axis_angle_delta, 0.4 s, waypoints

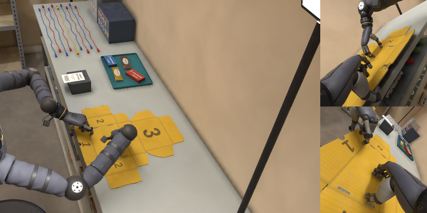R 599 -86 17, 1 0 -100, -1 100 0, 57, tips 15 11 124, 21 83 125, 4 82 125, -12 83 122, -27 85 109. L 470 25 26, 30 -17 -94, -81 47 -34, 37, tips 15 -11 112, 15 -82 114, 6 -44 74, -10 -40 66, -21 -39 59. Base. Camera 215 -1194 1260, 36 68 -64, 92 -39 10

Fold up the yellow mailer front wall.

right position: 0.0 -0.1 -2.2; rotation: -0.29 0.95 -0.12 0.9; gripper: 4.2; thumb: 0.2 0.6 0.0; index: 0.0 0.2 0.0; middle: 0.0 0.0 0.1; ring: 0.0 0.0 0.0; little: 0.0 0.1 0.0
left position: 4.4 -0.1 3.4; rotation: 0.56 0.83 -0.03 2.4; gripper: 3.7; thumb: 0.0 -0.1 0.0; index: 0.0 0.0 0.0; middle: 0.0 0.0 -0.1; ring: 0.0 0.0 0.0; little: 0.0 0.0 0.0
base: 0.0 0.0 0.0
